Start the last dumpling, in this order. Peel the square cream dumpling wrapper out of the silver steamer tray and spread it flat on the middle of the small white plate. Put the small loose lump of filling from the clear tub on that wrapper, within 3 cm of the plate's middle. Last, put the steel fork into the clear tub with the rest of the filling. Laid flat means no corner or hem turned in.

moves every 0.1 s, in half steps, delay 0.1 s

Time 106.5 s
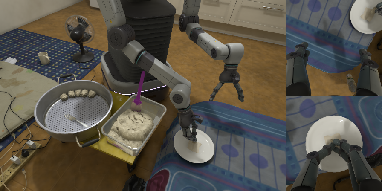C543 R570689373538587468435500424000t500494647i512505648m488503647e482598448 L615661415508593463401510503126t500575646i512426647m488426647e575608525

R500520500
R499514502
R499508502
hold
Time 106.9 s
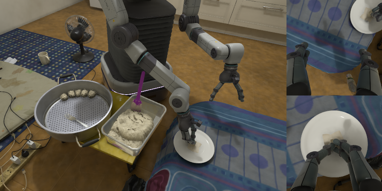C543 R570694373538587468435500424000t500494647i512505648m488503647e485597447 L615661415508593463401510503126t500575646i512426647m488426647e575608525

hold
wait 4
Rm500495498
Rt500503498i500497498m500499499
Rt500495498i500505498m500507499
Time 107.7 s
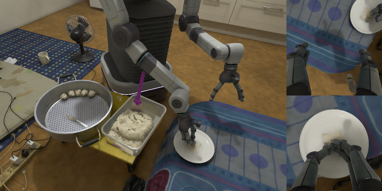C543 R570694373538587468435500424000t500494647i512505648m488503647e485596447 L615661415508593463401510503126t500575646i512426647m488426647e575608525

Rt500490499i500510499m500512500
Rt500489500i500510500m500513500
Rt500493500i500507500m500508500
hold
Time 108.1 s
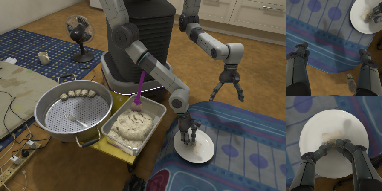C543 R570694373538587468435500424014t500483646i512514647m488515647e485596447 L615661415508593463401510503126t500575646i512426647m488426647e575608525

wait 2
R499494502
R499492502
R497492500
R497492500
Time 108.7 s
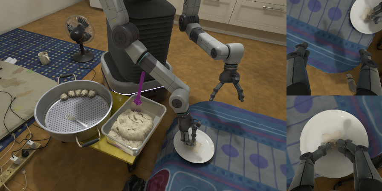C543 R570694373538587468435500424016t500483645i512516646m488516646e485597447 L615661415508593463401510503126t500575646i512426647m488426647e575608525

R499490502
R499484502500502500500
R500470500503506502500
R499456502507510508500
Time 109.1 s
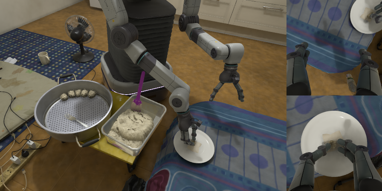C543 R569692373537587468434500424016t500483645i512516646m488516646e483598448 L615661415508593463401510503126t500575646i512426647m488426647e575608525

R489440504510516510500e494502501
R480430507513518512500e489504504
R474434505513518512500e495504504
R472446507512516511500e498504503
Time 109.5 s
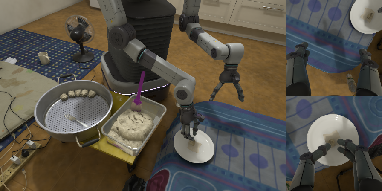C543 R567679373527592471426501433016t500483645i512516646m488516646e481599450 L615661415508593463401510503126t500575646i512426647m488426647e575607525

R476456505510512510500
R485466504507508508500
R490482503
hold
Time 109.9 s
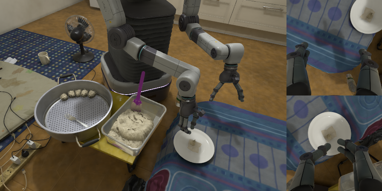C543 R562671375519595475421500439016t500483645i512516646m488516646e480600451 L615661415508593463401510503126t500575646i512426647m488426647e575608525

hold
R500496500
hold
hold
R499496502500502500500t500498501i500503501m500503501
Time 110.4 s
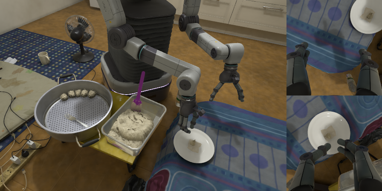C543 R562671375519595476421500439016t500483645i512516646m488516646e480600451 L615661415508593463401510503126t500575646i512426647m488426647e575608525

Rt500484505i500517505m500517505
Rt500463505i500533504m500533504
Rt500453501i500547500m500547500
Rt500461496i500538497m500538497
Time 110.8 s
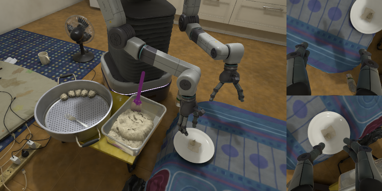C543 R562671375519595475420500440081t500449651i512547652m488547652e480600451 L615661415508593463401510503126t500575646i512426647m488426647e575608525

Ri500527495m500527495
Rt500487495
Rt500493498
hold
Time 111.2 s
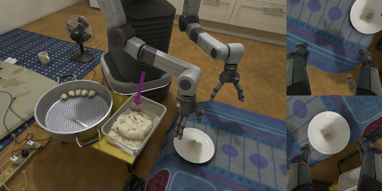C543 R562671375519595475420500440126t500424646i512573647m488573647e480600451 L615661415508593463401510503126t500575646i512426647m488426647e575608525

R492490501500498500500t500506500i500495500m500495500
R479476504t500513500i500489500m500489500
R466458509500496503500t500512500i500489500m500489500
R453442513502494504500t500510499i500490499m500490499
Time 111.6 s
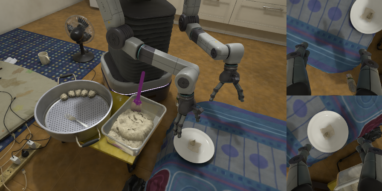C543 R558666376518595476422499438111t500435646i512563647m488563647e476602453 L615661415508593463401510503126t500575646i512426647m488426647e575608525

R436434512504494505500t500507499i500490499m500490499
R425438514505492506500t500506500i500489500m500489500e448514509
R414448516505492506500t500506500i500488500m500488500e438514509
R402464514504492505500t500507500i500488497m500488497
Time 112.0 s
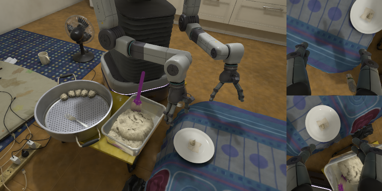C543 R542653379516597479425498434090t500443646i512550647m488550647e464605457 L615661415508593463401510503126t500575646i512426647m488426647e575608525

R398482514504492505500t500508500i500488493m500488493
R396492512505492506500t500508500i500487486m500487486
R396496512505492506500t500508497i500488487m500488487
R396498512505492506500t500509494i500490492m500490492e428496516
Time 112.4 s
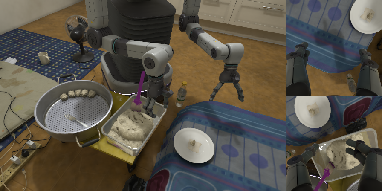C543 R522651382514598483429498430065t500452646i512534636m488534636e452607462 L615661415508593463401510503126t500575646i512426647m488426647e575608525

R395498514504492505500t500509490i500490497m500490497e425494517
R393498513504492505500t500511487i500490499m500490499e426490520
R393498513505492506500t500511489i500494499m500494499e430488520
R396496512504492505500t500509494i500495499m500495499e433484520
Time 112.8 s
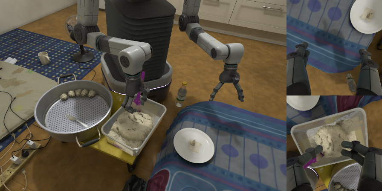C543 R495651385510599487434497425037t500468631i512522631m488522631e432605468 L615661415508593463401510503126t500575646i512426647m488426647e575608525

R398498514504492505500t500507498i500497500m500497500e434482521
R396498512504494505500t500505500e434478521
R393496513504494505500t500506500
R395498514505492506500t500503500
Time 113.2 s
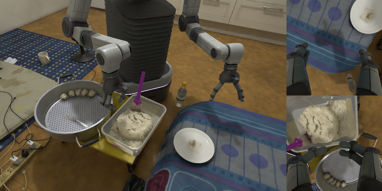C543 R475651388508599489438497422028t500474629i512519631m488519631e420601473 L615661415508593463401510503126t500575646i512426647m488426647e575608525

R398502514504492508500t500504499i500497499m500497499
R396508512502492507500t500504500i500499500m500499500
R402522512504492505500t500503499i500498499m500498499
R408542509505492506500t500502500i500501500m500501500
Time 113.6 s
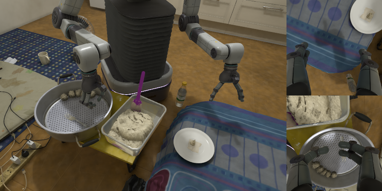C543 R452653390504600492443496418021t500479629i512517630m488517630e407594480 L615661415508593463401510503126t500575646i512426647m488426647e575608525

R422556507504492505500
R438566506504492505500t500500501
R452564504504494505500
R464554501501494506500
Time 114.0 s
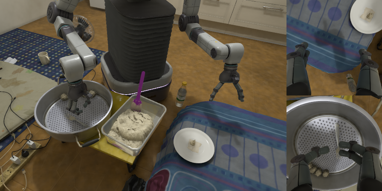C543 R435669392500600497449497414021t500480629i512518630m488518630e401590482 L615661415508593463401510503126t500575646i512426647m488426647e575608525

R472540501
R478530503500498503500
R488518503
R496504502500498500500
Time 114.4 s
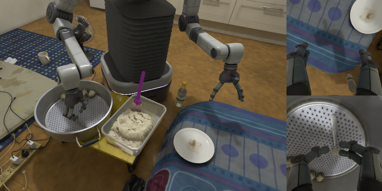C543 R430676392498600497451497413021t500480629i512518630m488518630e401590481 L615660415508593463401510503126t500575646i512426647m488426647e575608525

hold
R502496501
hold
hold
R500510500
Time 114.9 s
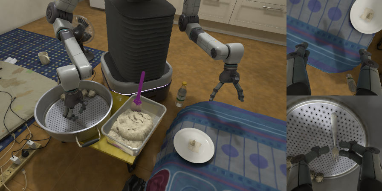C543 R430676392499600497451497413021t500480629i512518630m488518630e401590481 L615661415508593463401510503126t500575646i512426647m488426647e575608525

R500524497499502502500
R500530497
R500530497
R498528499
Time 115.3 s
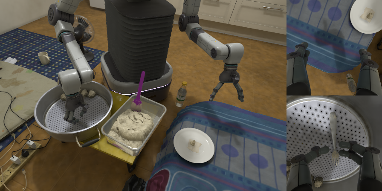C543 R430683392498600497451496413021t500480629i512518630m488518630e404592480 L615661415508593463401510503126t500575646i512426647m488426647e575608525

R500522500e506504489
R500516500
R499512502
hold
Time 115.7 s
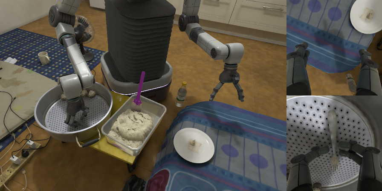C543 R430688392498600497451496413021t500480629i512518630m488518630e405593478 L615661415508593463401510503126t500575646i512426647m488426647e575608525

hold
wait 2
R500498500
R500500500
R502502501
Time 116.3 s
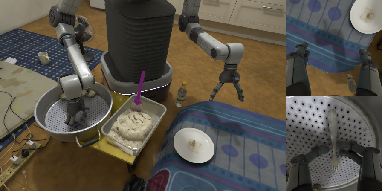C543 R430688391498600497451496413021t500480629i512518630m488518630e405593478 L615661415508593463401510503126t500575646i512426647m488426647e575608525

R502504501
R500504500
R499504502
R499504502
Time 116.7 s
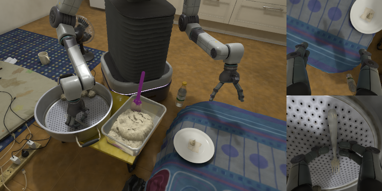C543 R430690391498600497451496413021t500480629i512518630m488518630e405593478 L615661415508593463401510503126t500575646i512426647m488426647e575608525

R500496500
hold
hold
hold
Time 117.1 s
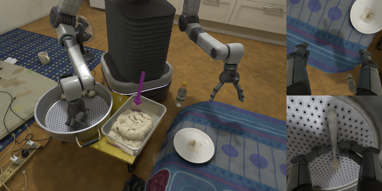C543 R430690391498600497451496413021t500480629i512518630m488518630e405593478 L615661415508593463401510503126t500575646i512426647m488426647e575608525

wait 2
Rt500503500i500498500m500498500
Rt500505500i500495500m500495500
Rt500505500
Rt500504500i500495500m500495500
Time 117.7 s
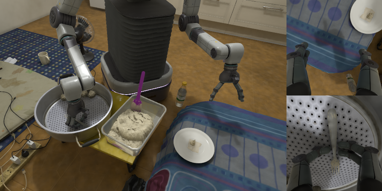C543 R430690391498600497451496413013t500484629i512515630m488515630e405593478 L615661415508593463401510503126t500575646i512426647m488426647e575608525

Rt500503500i500495500m500495500
Rt500503500i500495500m500495500
Rt500501500i500500501m500495500
Rt500499500i500499500m500500499
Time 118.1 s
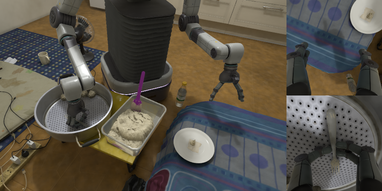C543 R430690391498600497451496413007t500487630i512511631m488510631e405593478 L615661415508593463401510503126t500575646i512426647m488426647e575608525

Rt500501499i500498499m500499499
Rt500503498i500497498
hold
Ri500497499m500498499
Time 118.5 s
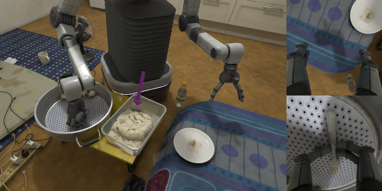C543 R430690391498600497451496413007t500487629i512511630m488510630e405593478 L615661415508593463401510503126t500575646i512426647m488426647e575608525

Rm500497499
hold
Rt500503499
hold
R500488503
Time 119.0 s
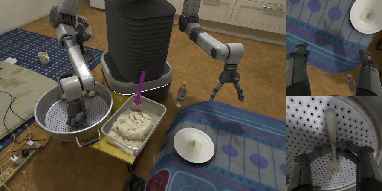C543 R430690391498600497451496413006t500487629i512510631m488510630e405593478 L615661415508593463401510503126t500575646i512426647m488426647e575608525

R500480503
R499478502
R500478500
R500480500
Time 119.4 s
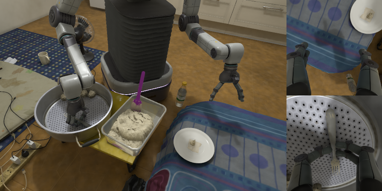C543 R430687392498600497451496413006t500487629i512510631m488510630e404593479 L615661415508593463401510503126t500575646i512426647m488426647e575608525

R500476500
R499466502
R499454502
R502434501
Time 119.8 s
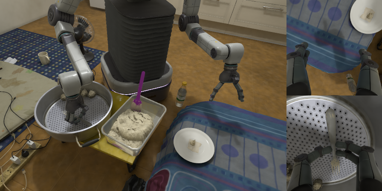C543 R430682392498600497451496413006t500487629i512510631m488510630e403591480 L615661415508593463401510503126t500575646i512426647m488426647e575608525

R503418500
R512414501500490500500
R523424502500480500500
R536438502500472500500
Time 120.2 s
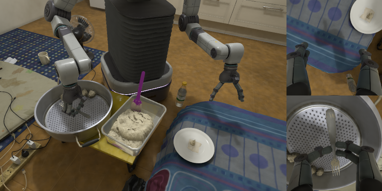C543 R432664392498600496455496411006t500487629i512510631m488510630e397587481 L615661415508593463401510503126t500575646i512426647m488426647e575608525

R547454500500466500500
R557474500500464500500
R563488502502464501500
R569496501501464498500
